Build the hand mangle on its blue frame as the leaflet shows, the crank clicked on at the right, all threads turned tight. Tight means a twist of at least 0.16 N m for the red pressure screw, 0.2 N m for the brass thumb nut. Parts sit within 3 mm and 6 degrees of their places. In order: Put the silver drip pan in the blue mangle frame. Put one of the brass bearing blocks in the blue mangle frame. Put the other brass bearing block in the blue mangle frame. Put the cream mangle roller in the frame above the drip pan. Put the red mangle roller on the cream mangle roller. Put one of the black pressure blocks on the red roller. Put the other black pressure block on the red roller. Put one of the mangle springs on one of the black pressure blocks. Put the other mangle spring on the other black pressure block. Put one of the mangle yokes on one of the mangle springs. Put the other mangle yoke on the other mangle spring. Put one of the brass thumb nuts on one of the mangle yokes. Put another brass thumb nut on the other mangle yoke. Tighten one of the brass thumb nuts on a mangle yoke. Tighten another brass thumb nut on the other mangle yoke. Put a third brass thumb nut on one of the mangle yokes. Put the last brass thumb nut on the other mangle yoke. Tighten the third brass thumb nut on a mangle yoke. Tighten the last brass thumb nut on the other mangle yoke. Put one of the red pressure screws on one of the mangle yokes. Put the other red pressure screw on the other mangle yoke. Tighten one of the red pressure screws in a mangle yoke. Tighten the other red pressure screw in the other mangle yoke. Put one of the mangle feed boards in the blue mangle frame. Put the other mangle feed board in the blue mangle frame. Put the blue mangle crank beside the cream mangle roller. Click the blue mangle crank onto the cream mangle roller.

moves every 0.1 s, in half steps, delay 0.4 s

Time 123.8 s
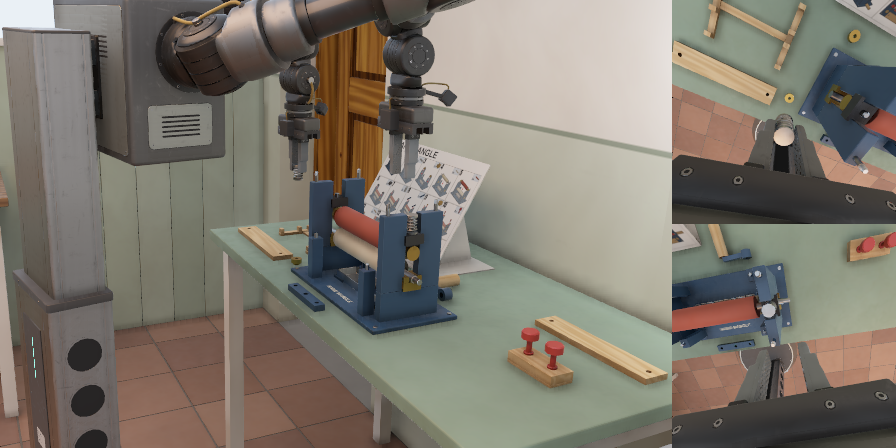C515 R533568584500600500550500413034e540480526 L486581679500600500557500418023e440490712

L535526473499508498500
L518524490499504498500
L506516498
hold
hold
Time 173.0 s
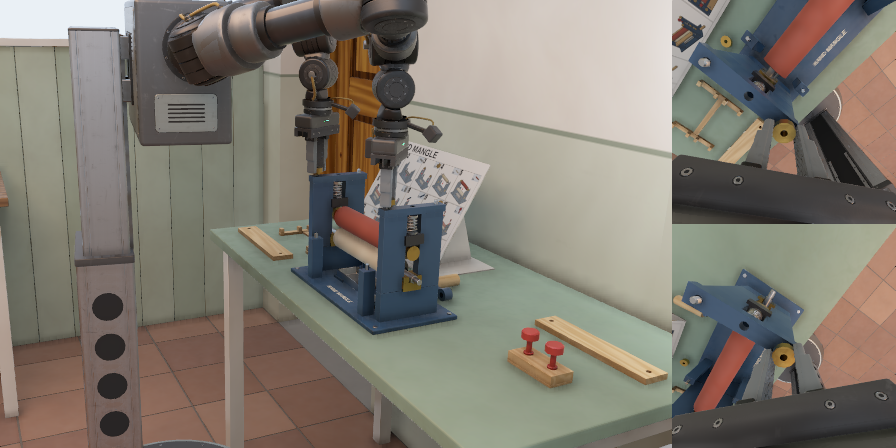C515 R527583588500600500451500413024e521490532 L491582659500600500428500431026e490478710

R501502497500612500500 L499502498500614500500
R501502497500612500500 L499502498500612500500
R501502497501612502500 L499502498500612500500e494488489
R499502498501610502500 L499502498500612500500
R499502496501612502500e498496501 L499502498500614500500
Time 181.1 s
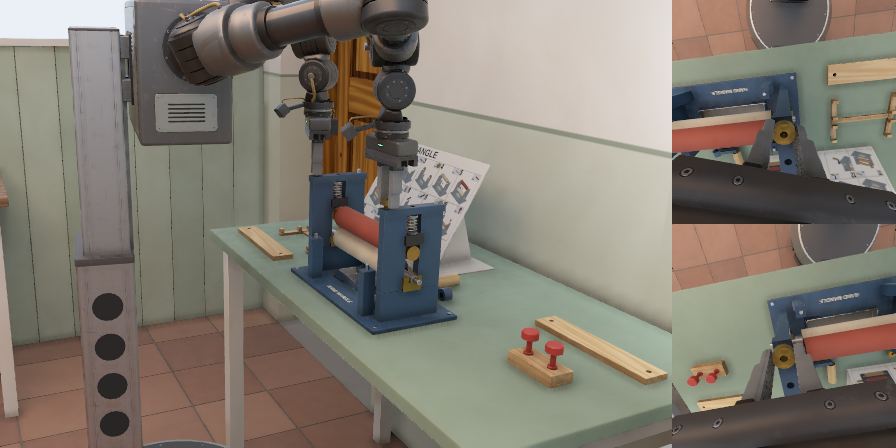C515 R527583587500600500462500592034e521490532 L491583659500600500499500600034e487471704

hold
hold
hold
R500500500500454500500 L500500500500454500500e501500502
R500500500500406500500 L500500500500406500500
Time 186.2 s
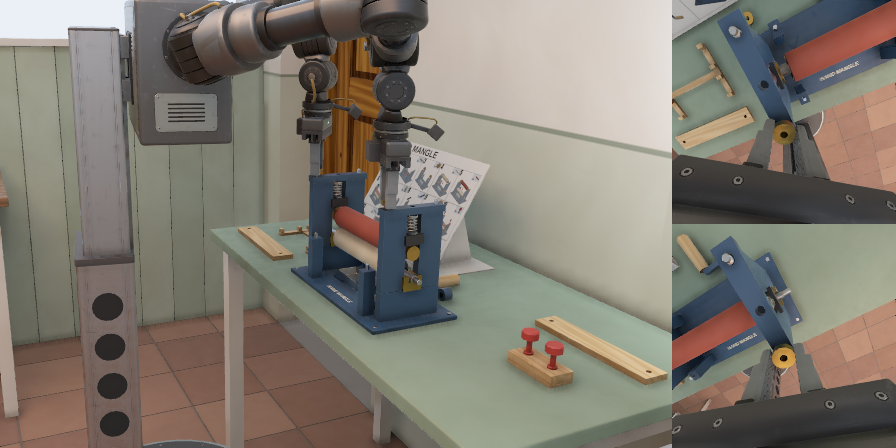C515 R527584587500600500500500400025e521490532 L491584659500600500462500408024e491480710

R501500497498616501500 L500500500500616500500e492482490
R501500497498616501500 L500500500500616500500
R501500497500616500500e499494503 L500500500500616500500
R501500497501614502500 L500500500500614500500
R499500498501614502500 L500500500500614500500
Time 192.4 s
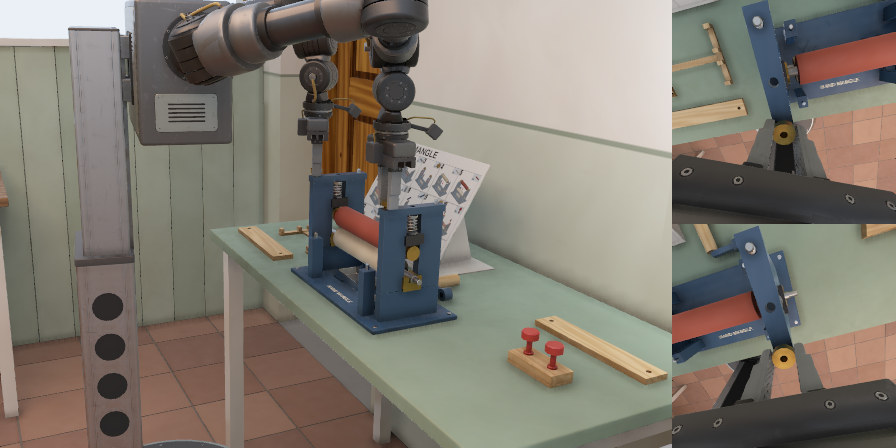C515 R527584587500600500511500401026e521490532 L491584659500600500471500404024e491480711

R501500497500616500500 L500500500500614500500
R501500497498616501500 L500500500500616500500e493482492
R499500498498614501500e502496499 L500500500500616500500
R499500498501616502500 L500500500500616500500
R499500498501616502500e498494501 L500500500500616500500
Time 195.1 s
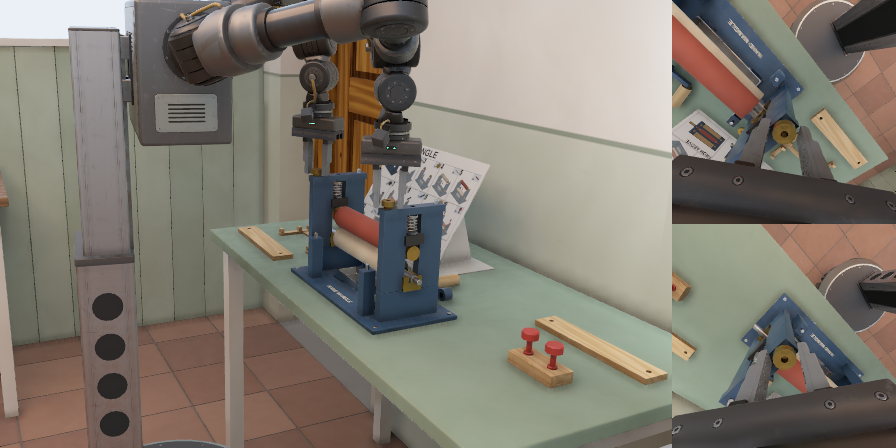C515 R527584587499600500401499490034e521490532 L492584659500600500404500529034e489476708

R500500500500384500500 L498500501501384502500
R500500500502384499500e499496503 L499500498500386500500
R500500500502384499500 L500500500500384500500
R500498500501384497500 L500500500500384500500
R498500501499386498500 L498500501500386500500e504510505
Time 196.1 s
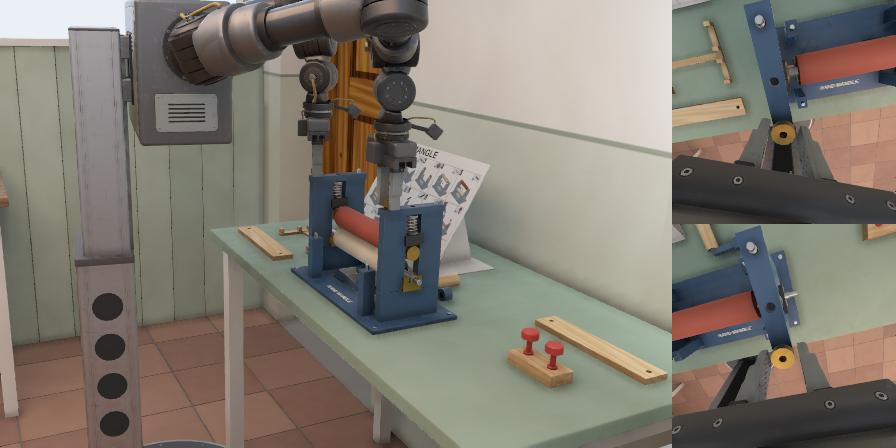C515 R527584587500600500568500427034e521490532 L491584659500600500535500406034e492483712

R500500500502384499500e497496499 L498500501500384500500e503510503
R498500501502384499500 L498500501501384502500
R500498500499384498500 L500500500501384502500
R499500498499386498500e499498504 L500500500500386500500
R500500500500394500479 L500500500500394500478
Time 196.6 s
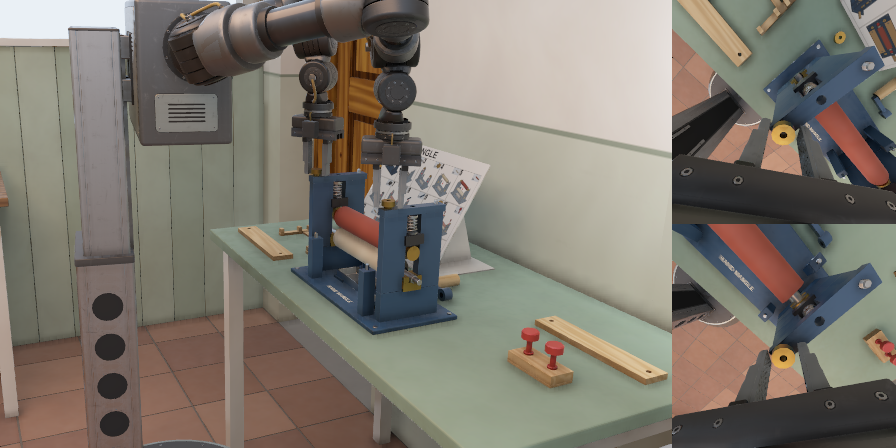C515 R527584587499600500597501524034e521490532 L491584659500600500599499485034e493487714

R500500500500434500500 L498500501500432500500e500502500
R500500500500476500500
R497500499500500500500 L500500500500500500500
R497500499500510500500 L500500500500512500500
R497500499500542500500 L500500500500546500500
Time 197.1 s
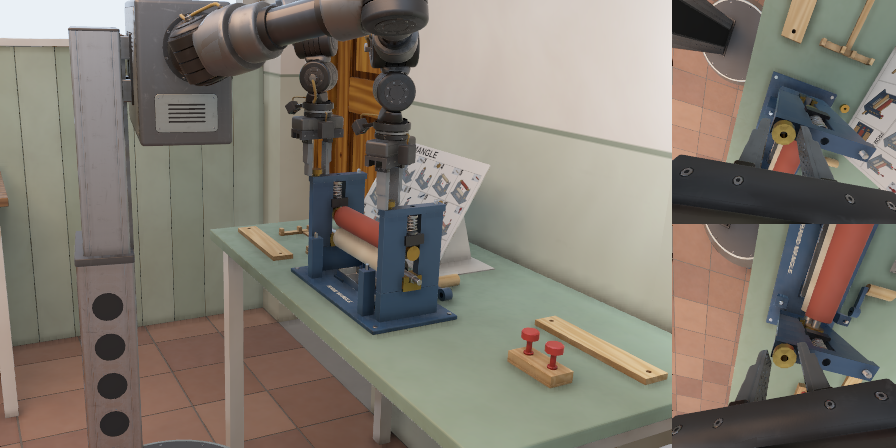C515 R527584587500600500543500590027e521490532 L491584659500600500574500567027e494490715

R497500499500576500500 L500500500500582500500
R498500501501598502500e501498502 L500500500500602500500
R500500500501604502500 L500500500500608500500
R500500500501604502500 L500500500500608500500
R500500500500604500500 L500500500500608500500e496482493
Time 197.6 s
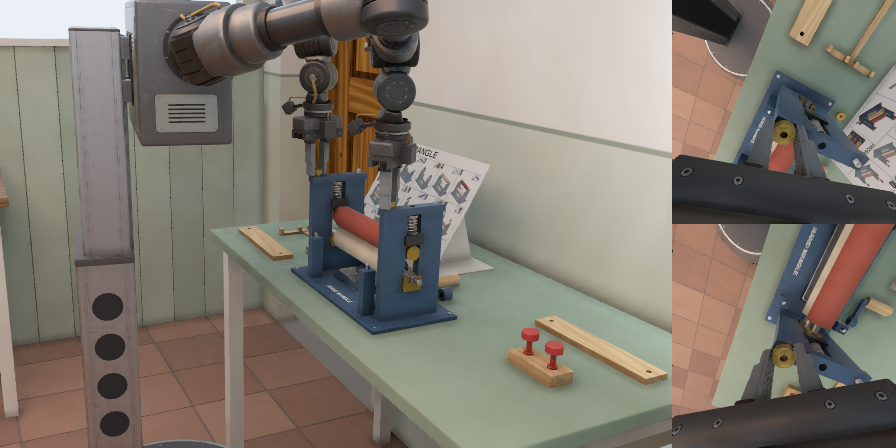C515 R527584587500600500563500577026e521490532 L491584659500600500589500545024e493489715

R500500500498604501500e501496504 L500500500500608500500
R500500500498604501500 L500500500500610500500
R500500500501604502500 L500500500500612500500
R500500500501604502500e499498498 L500500500500610500500
R500500500500604500500 L500500500500610500500
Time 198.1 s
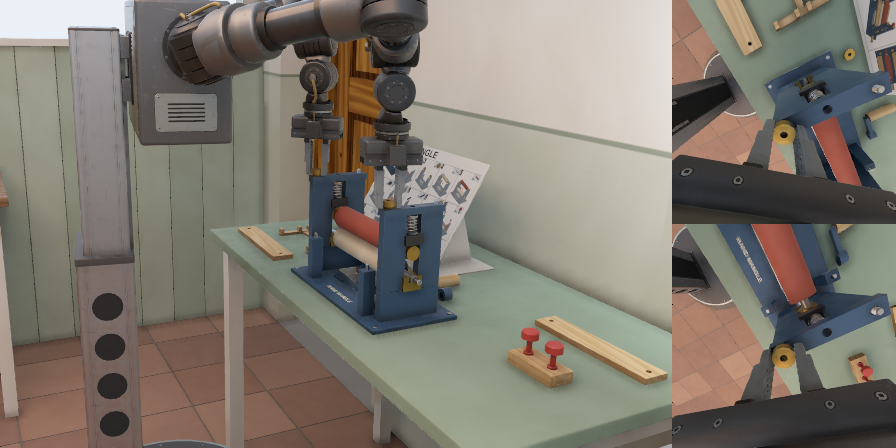C515 R527584587500600500600500503026e521490532 L491584659500600500591500459024e492486713

R500500500500602500500 L500500500500608500500e496482493
R502500499500604500500 L500500500500610500500
R502500499501604502500 L500500500500610500500
R502500499501604502500e499498503 L500500500500608500500
R502500499500604500500 L500500500500610500500
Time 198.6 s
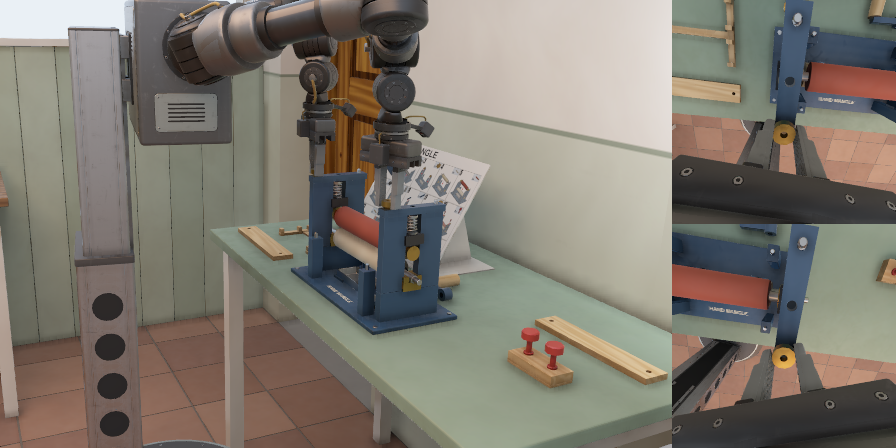C515 R527584587500600500553500415025e521490532 L491584659500600500504500400024e492482711

R502500499500604500500 L500500500500610500500e494480494
R501500497500604500500 L500500500500608500500
R501500497500604500500 L500500500500610500500
R501500497500604500500e499500498 L500500500500610500500
R501500497500604500500 L500500500500610500500
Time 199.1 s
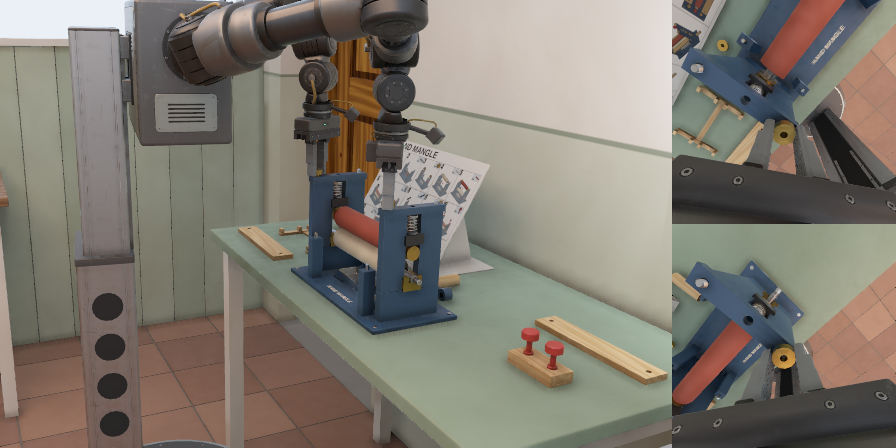C515 R527584587500600500471500404025e521490532 L491584659500600500424500435024e490479709

R501500497501602502500 L500498500500610500500e493484492
R501500497501594502500e498496501 L500498500500602500500
R500500500500584500500 L500498500500590500500
R500500500498566501500 L500500500500572500500
R500500500500552500500 L500500500500558500500
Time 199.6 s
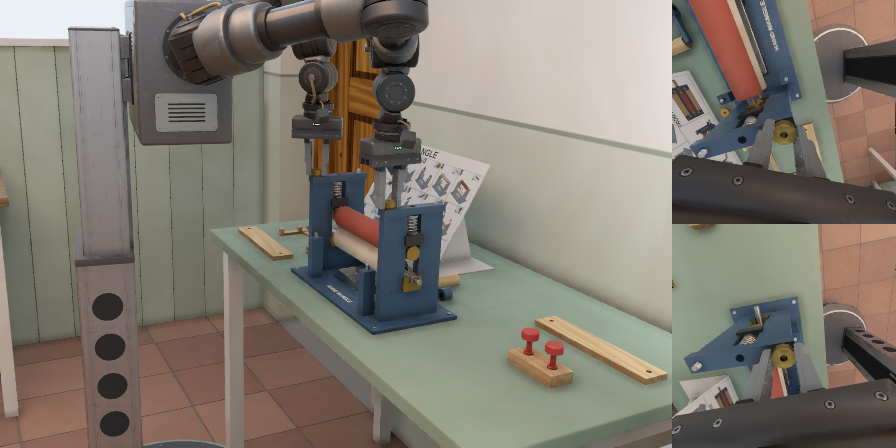C515 R527584587500600500405500468026e521491532 L491584659500600500404500527024e489475707

R500500500500540500500 L500500500500542500500
R500500500500528500500 L500500500500528500500
R500500500500516500500 L500500500500514500500
hold
hold
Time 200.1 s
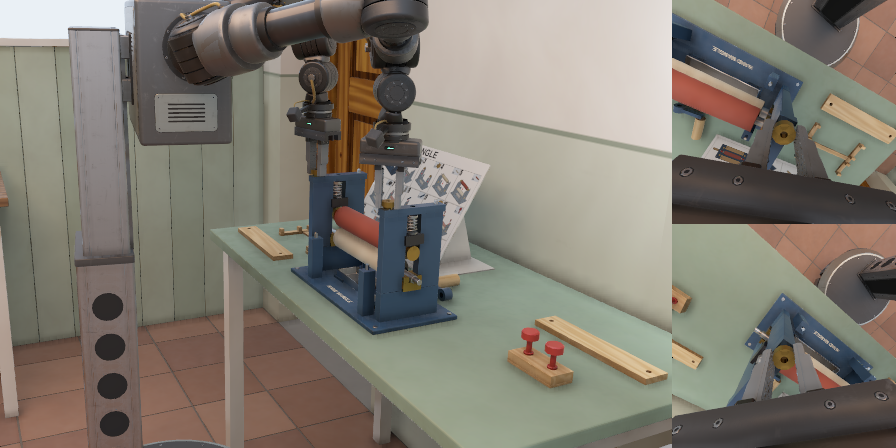C515 R527584587500600500404500529024e521491532 L491584659500600500443500582025e488473706

L500500500500522500500
L500500500500542500500e496490493
L500500500500548500500
L500500500500544500500
L500500500500536500500
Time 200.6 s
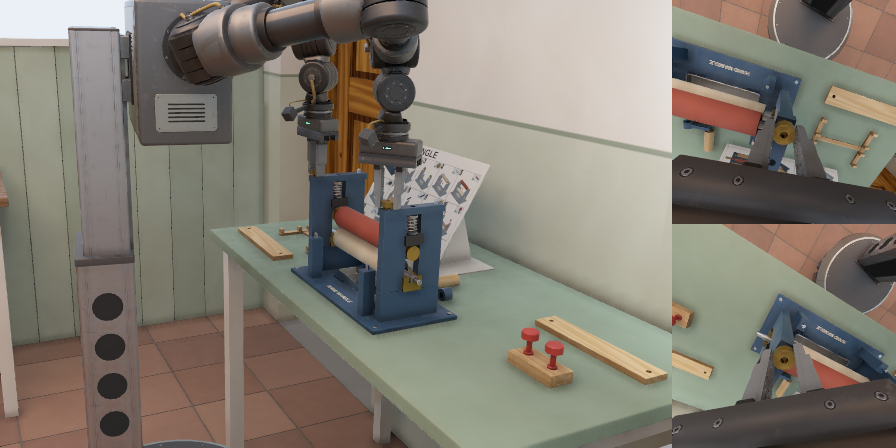C515 R527584587500600500407500537024e521491532 L491584659500600500454500589025e488473706

L500500500500528500500
L500498500500520500500
L500498500500514500500
hold
hold
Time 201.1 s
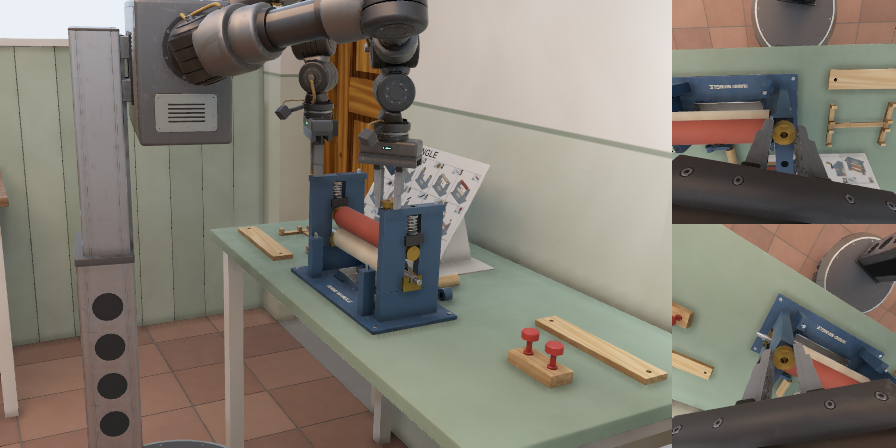C515 R527584587500600500407500537024e521491532 L491584659500600500486500599026e487471704

hold
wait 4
L500498500500500500510
L500498500500492500508
L500498500500456500500
L500500500500418500500
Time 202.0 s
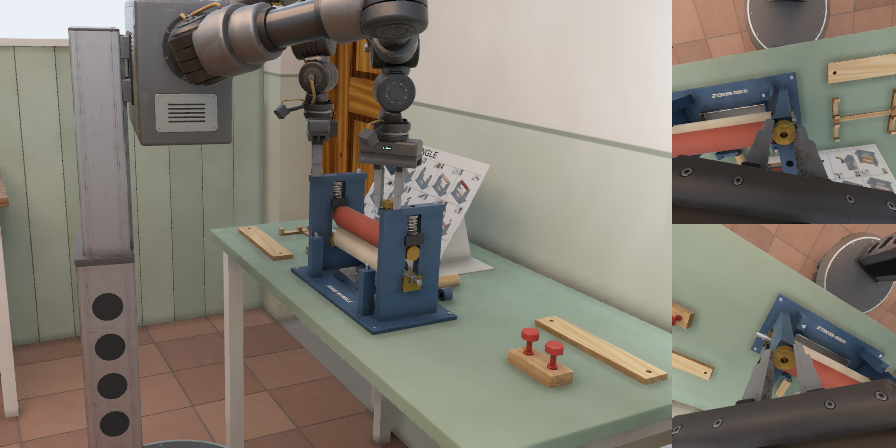C515 R527584587500600500407500537024e521491532 L491584659500600500492500600026e487471704

L501500502500398500500e505510509
L501500502500394500500
L500500500500392500500
L500500500500394500500e505512509
L500500500500392500500
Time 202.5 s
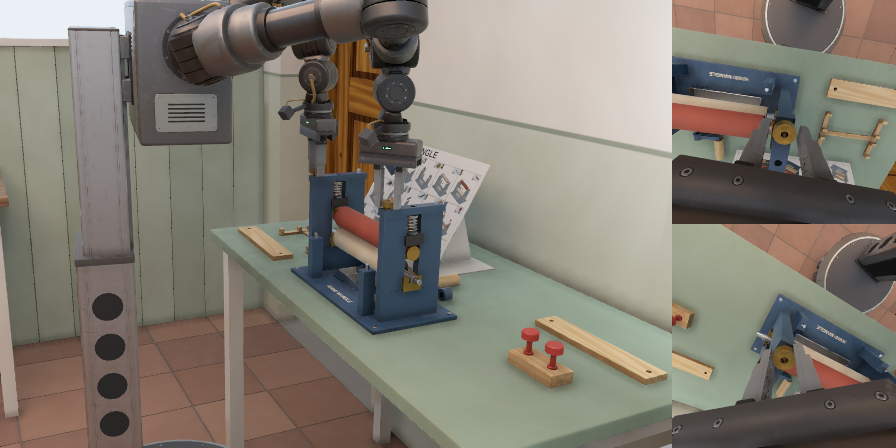C515 R527584587500600500407500537024e521491532 L491584659500600500438500578034e488473706

L500500500500402500479
L500500500500438500500
hold
L498500501499500498500
L500500500499508498500
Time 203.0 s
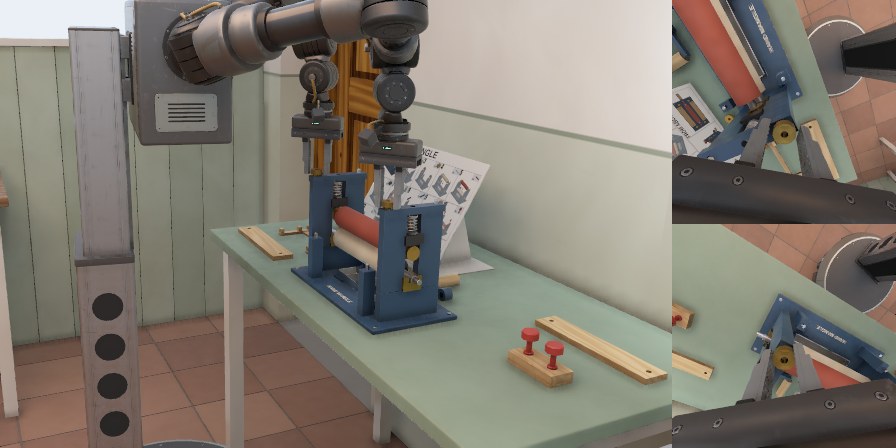C515 R527584587500600500407500537024e521491532 L491584659500600500400500497034e489476708

L500500500500522500500
L500500500500534500500e496490493
L501500502500540500500
L501500502500540500500
L500500500500532500500
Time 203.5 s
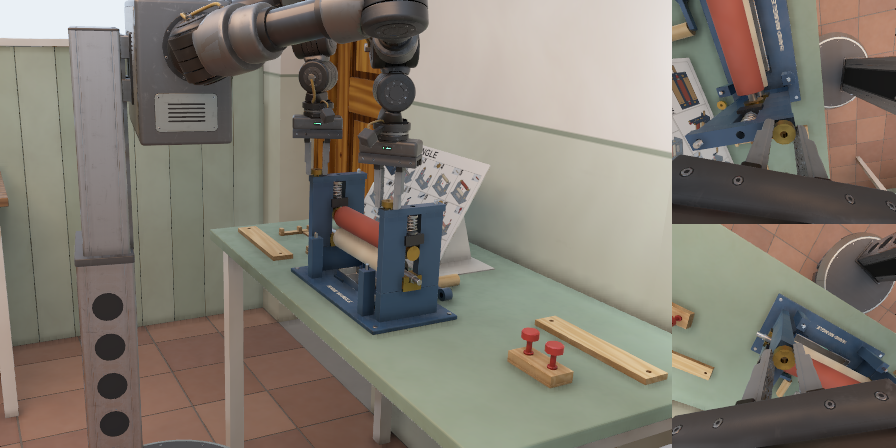C515 R527584587500600500407500537024e521491532 L491584659500600500400500504026e490477709

L500500500500526500500
L500500500500520500500
L501500502500516500500
hold
L500500500500506500500
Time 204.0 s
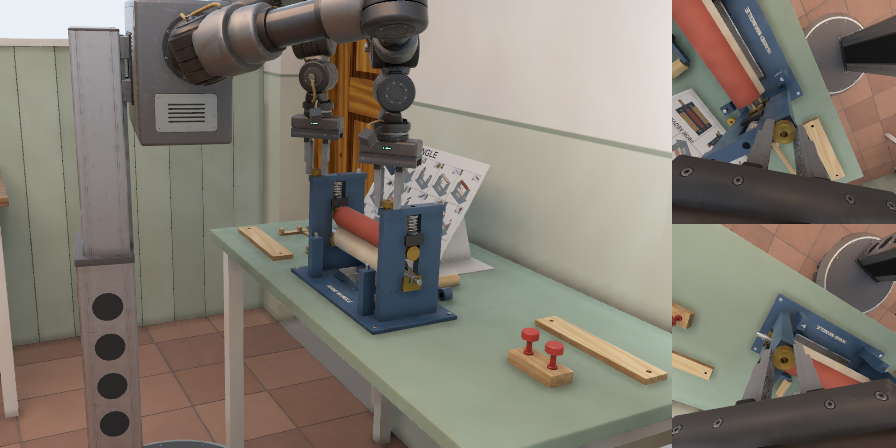C515 R527584587500600500407500537024e521491532 L491584659500600500405500530025e489475708

hold
hold
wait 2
L500502500
hold
hold
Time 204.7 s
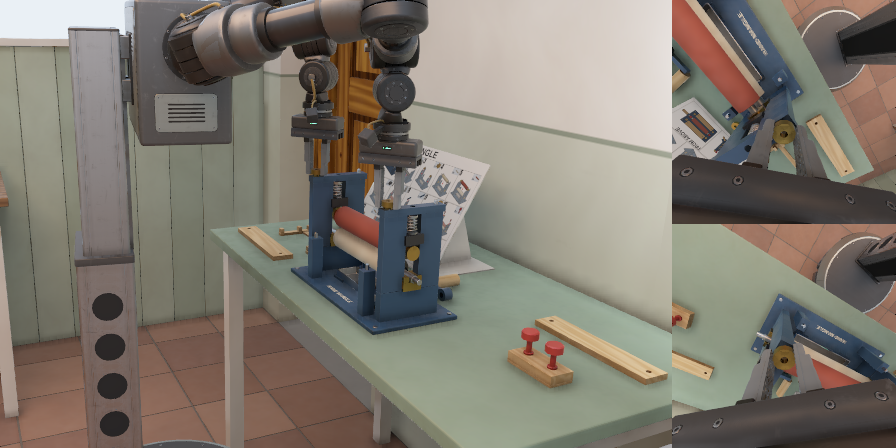C515 R527584587500600500407500537024e521491532 L491584659500600500407500536025e489475707

R501498502500502500511 L500502500500502500511
L500500500
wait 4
R500498500
L500498500
hold
hold
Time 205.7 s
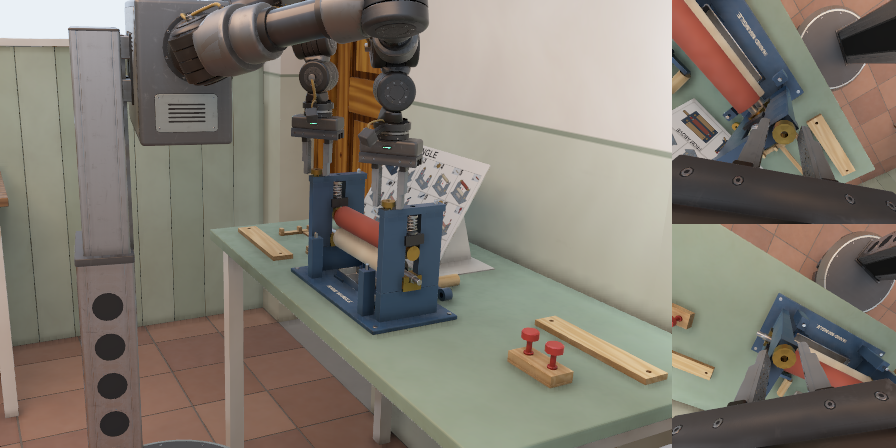C515 R527584587500600500408500538035e521491532 L491584659500600500407500537036e489475707

hold
R500484500 L503484501500496500500
R503464503 L506466504500486500500
R511442513500504500500 L514450510500468500500
R519430523500508500500e494450519 L524448515500448500506
R515440520 L537462521500428500500
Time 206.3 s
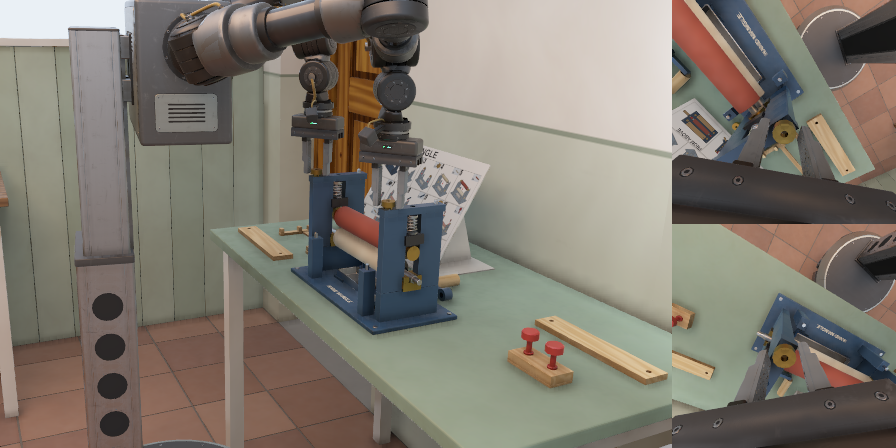C515 R528582587500600500408500538035e520490532 L492581659500600500406500534036e488474708

R508462512 L544482525500414500500
R505484502 L548496524500408500500e501512523
R504496499 L550500523500406500500e503514522
R499500498500502500500 L548500524500406500500e506518519
L547500526500406500500e508520518
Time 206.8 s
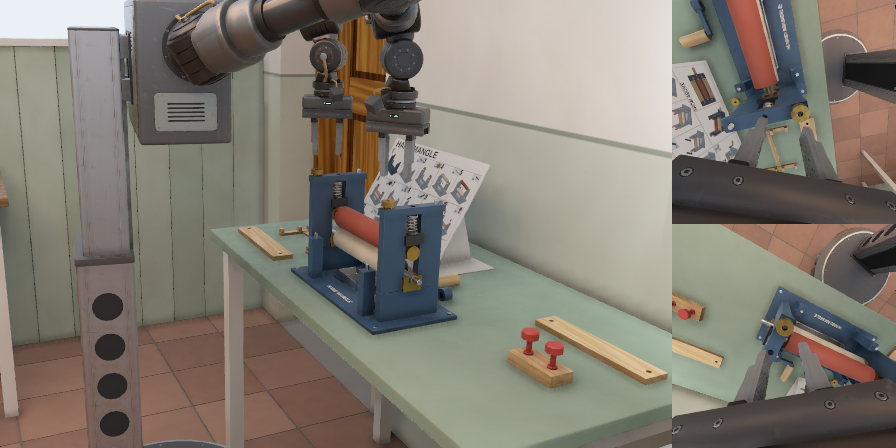C515 R530568591500600500409500541035e518481534 L500572664500600500403500476042e486469714

R499500503 L545500527500406500500
L547502526500404500500
L549506526502404499500
L548518524502406499500
L548542524500406500500
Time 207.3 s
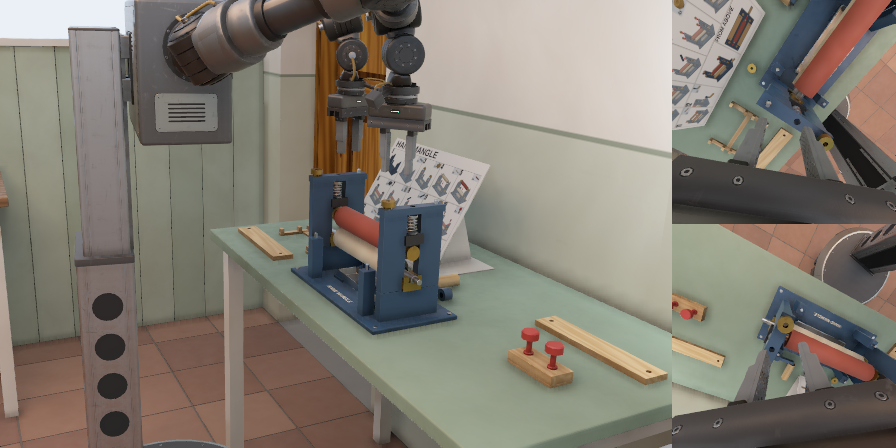C515 R531568591500600500409500542035e518480534 L512572670500600500448499414042e487474720

L546570524499406498500
L545596527501410497500
L544614525502414499500e521596495
L539624521500424500500e518600485
L530628515499438498500
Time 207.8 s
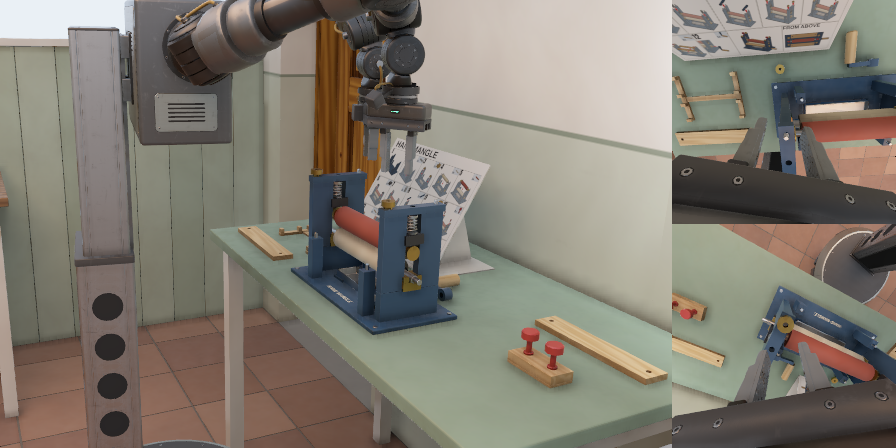C515 R531568591500600500409500542035e518480534 L525581676500600500533500406042e492487723

L520626508501462497500
L508628506501480497500
L503620501
L502602499499500498500
L501572497
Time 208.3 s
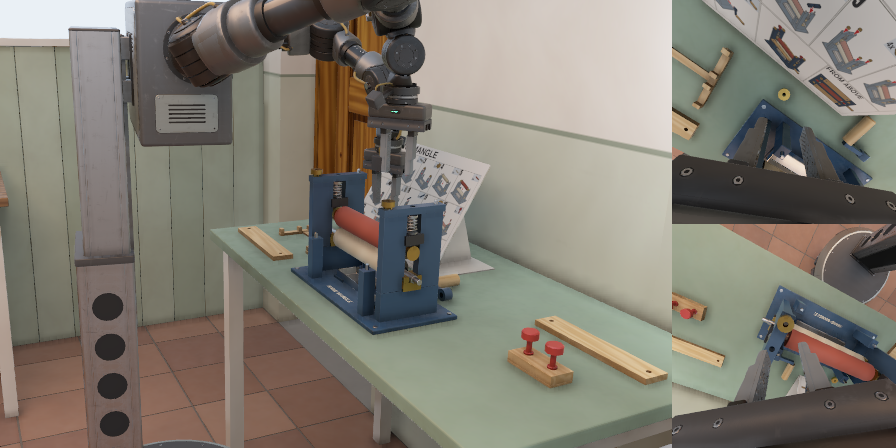C515 R531568591500600500409500542035e518480534 L534613681499600500581501442042e496514719

L499542498
L500518500
L500506500
hold
hold
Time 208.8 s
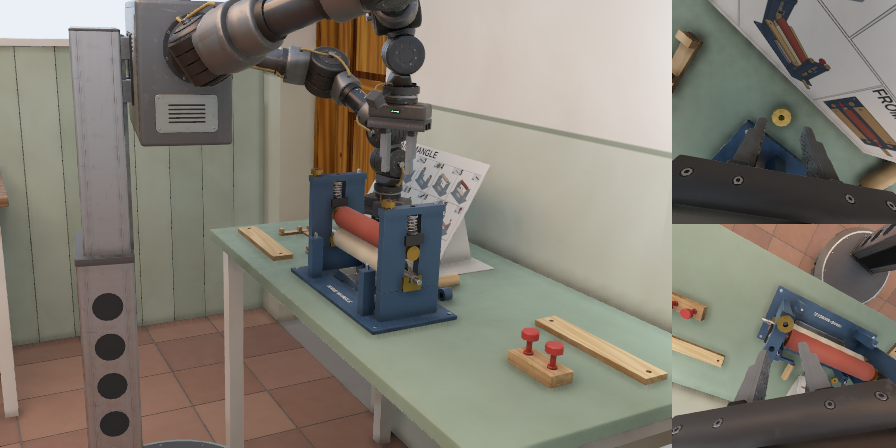C515 R531568591500600500409500542035e518480534 L534636682500600500583500445042e495532714

L498500501500488500500
L497502503500474500500
L498514505500466500500
L498524507500464500500
L497528503500476500500
L499528503500490500471
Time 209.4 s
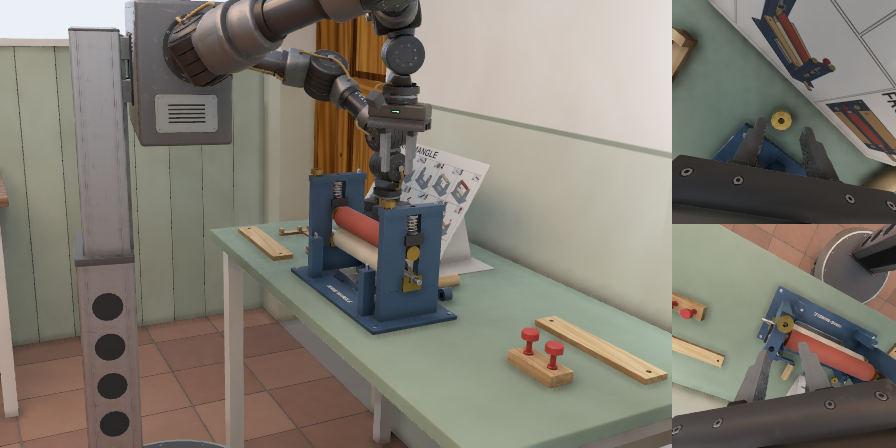C515 R531568591500600500409500542035e518480534 L534637682500600500586500450042e494533714

L500518500
L500506500
L500500500
hold
hold
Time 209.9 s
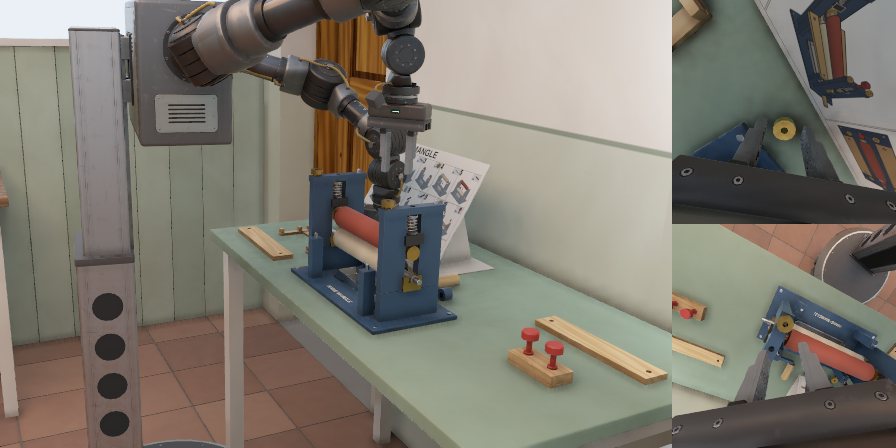C515 R531568591500600500409500542035e518480534 L534643683500600500595500468035e493539713

hold
L500502500
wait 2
L497484503
L494462508e507464525
L482430523
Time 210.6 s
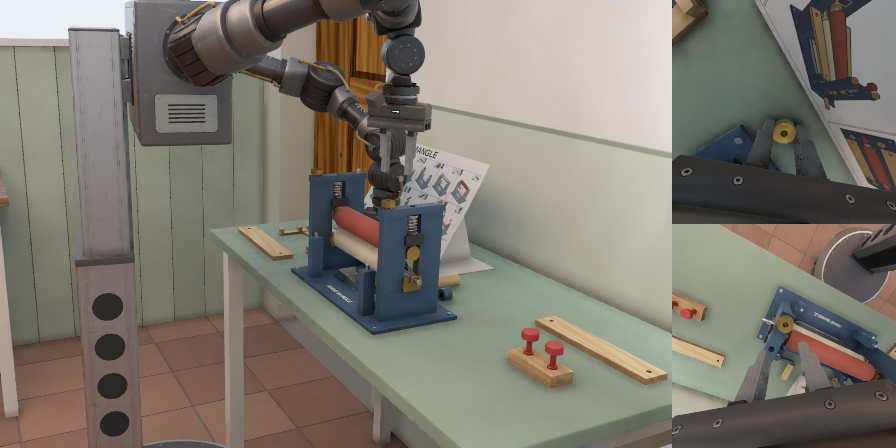C515 R531568591500600500409500542035e518480534 L534643683500600500595500468024e493539713

L466408537500502500500
L454396556
L443396568499502503500
L439398574499502503500e470418603
L439402574499504503500
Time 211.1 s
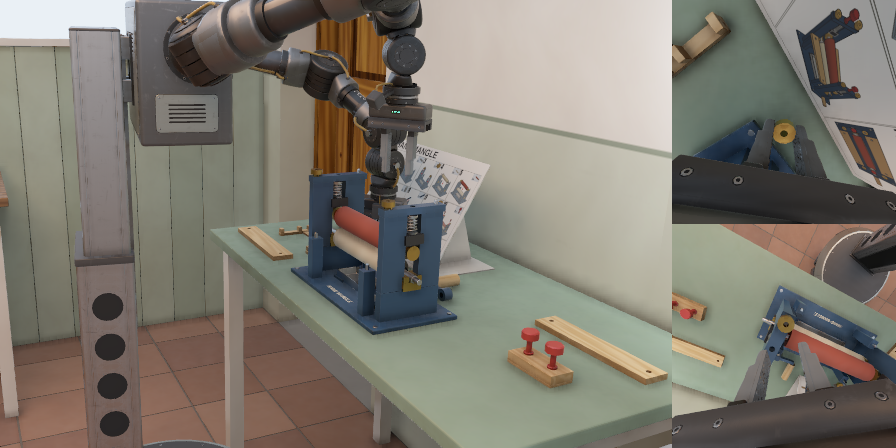C515 R531568591500600500409500542035e518480534 L530630687501600500595499468024e494528724

L439402574
L435404575501502502500
L435402575501502502500
L437402574501502502500e429410571
L435402577501504502500e420402561
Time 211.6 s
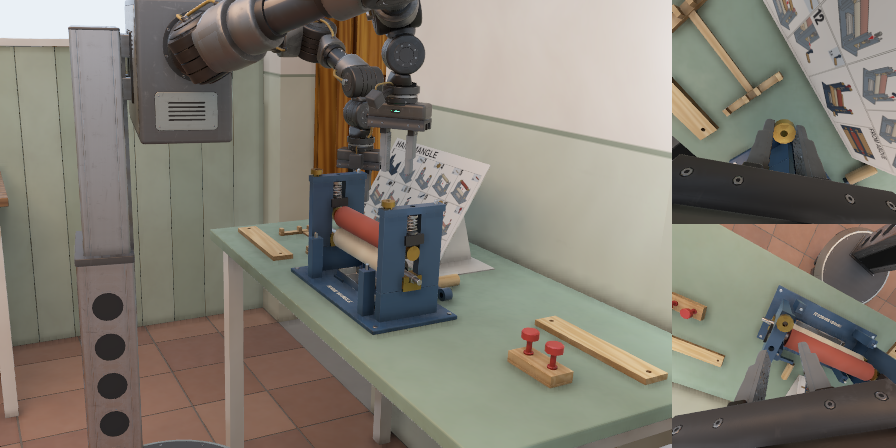C515 R531568591500600500409500542035e519480534 L515604705501600499594499466024e484508751

L434404578e409416563
L429416582e399440568
L427430588499502503500e390446563
L425454591499504503500e390460555
L431474583501504502500e399482549
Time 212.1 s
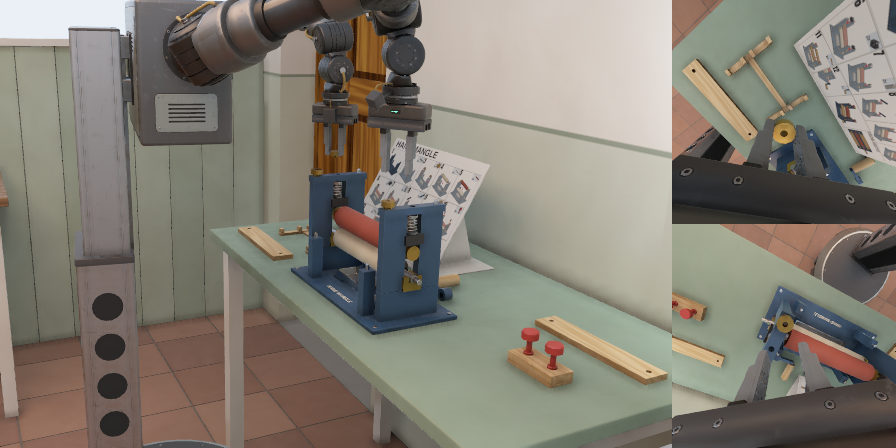C515 R531568591500600500409500542035e518480534 L498579725501600500593499464024e464486771

L449490560
L470496536
L488500515
L498500505
hold
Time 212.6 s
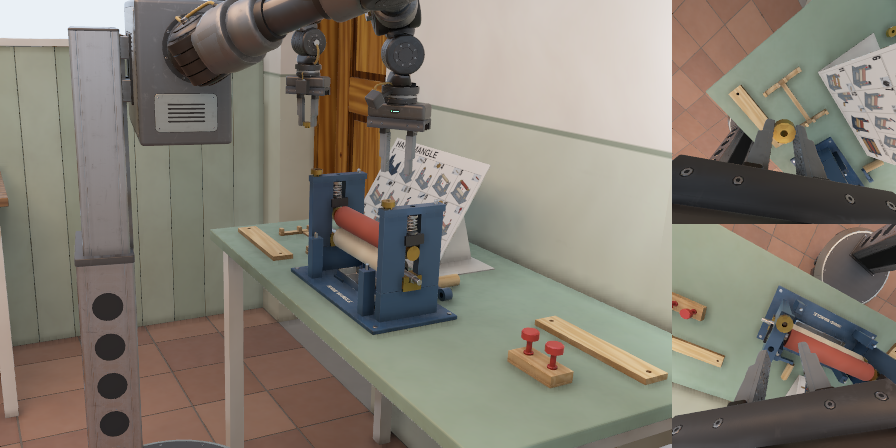C515 R531568591500600500409500542035e518480534 L480568746501600500592499462024e438479785

hold
hold
B507500500
B520500500
B534500500
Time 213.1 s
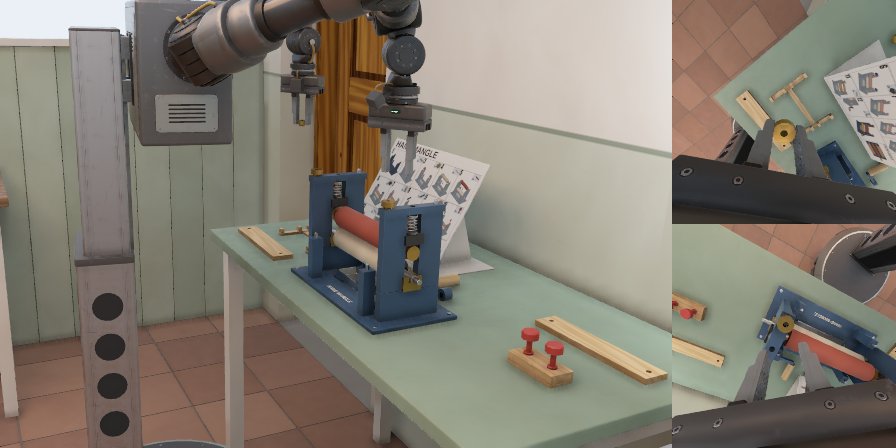C515 R531568591500600500409500542035e518480534 L479568748500600500592500462024e436480786

B546500501
B554500502
B560500501
B562500501
B560500500
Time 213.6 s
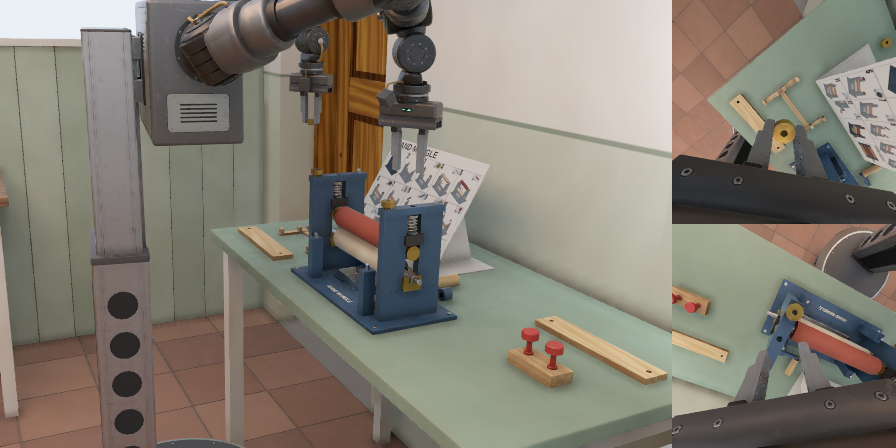C515 R542568594500600500410500543035e530480537 L491567751501600500592500461024e448480790

B555500500
B545500500
B534500500
B520500500
B507500501
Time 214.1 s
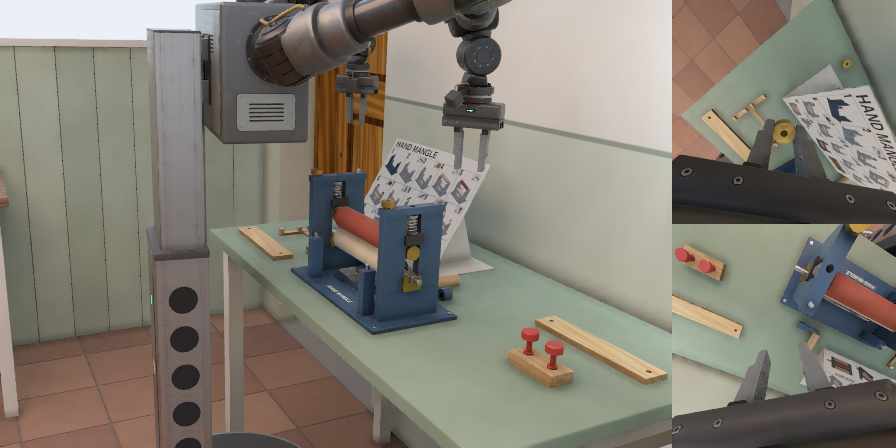C515 R573568604500600500409500542035e560480547 L522568762500600500592500461024e478480800

B499500505
B497500512
B496500521
B494500530
R504500505 B493500538
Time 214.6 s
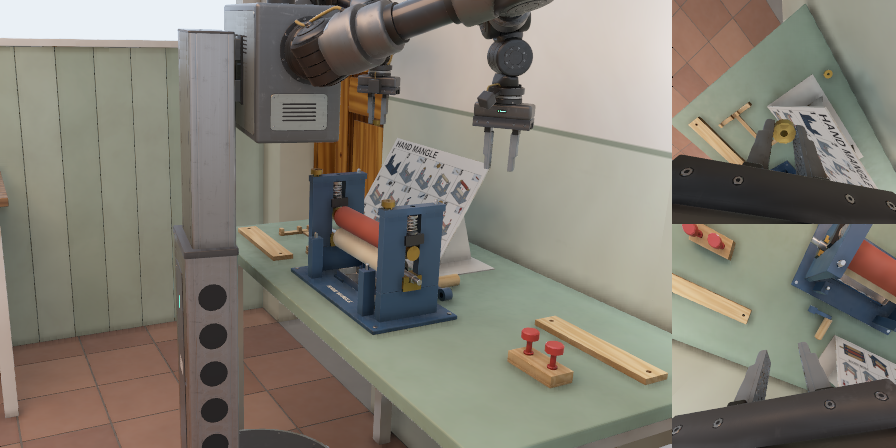C515 R582568608500600500409500542035e570480551 L530568765500600500593500462024e486480803

L496500501 B492500546
L494498500 B491500553
R496498499500498500500 L494498500 B489500560
B488500565
R501500502 B488500571
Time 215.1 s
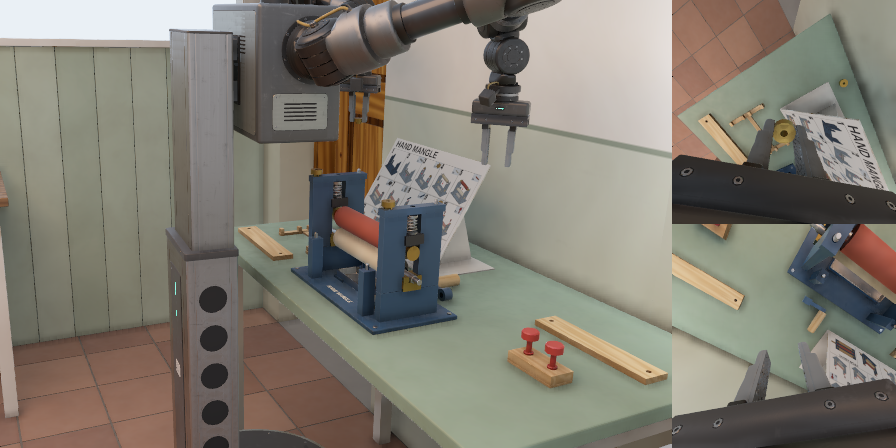C515 R584568623500600500405500530035e579480565 L513568772500600500596500474024e465480804

B487499575
B486499580
B485499581
B485499582
R499500498 L497498499 B485499583
